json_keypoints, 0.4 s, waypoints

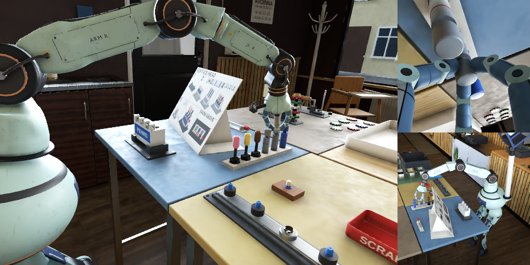R 696 -220 96, 35 9 -93, 77 54 34, 17, tips 0 -15 145, 14 9 146, -16 9 145. Base. Camera -114 -675 378, 65 69 -33, 74 -67 4
{"arm": {"points": [654.3, -230.7, 207.8, 681.8, -230.3, 89.6, 710.4, -210.3, 102.1], "thumb": [0.0, -15.1, 144.8], "index": [13.7, 8.7, 146.0], "middle": [-15.8, 9.0, 145.4]}, "base": [0.0, 0.0, 0.000]}

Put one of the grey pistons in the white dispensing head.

{"arm": {"points": [654.8, -230.4, 233.7, 677.7, -233.5, 113.4, 715.6, -207.0, 130.0], "thumb": [0.0, 15.0, 123.2], "index": [-24.6, -13.9, 109.4], "middle": [21.5, -11.9, 111.1]}, "base": [-0.6, 0.4, 0.000]}
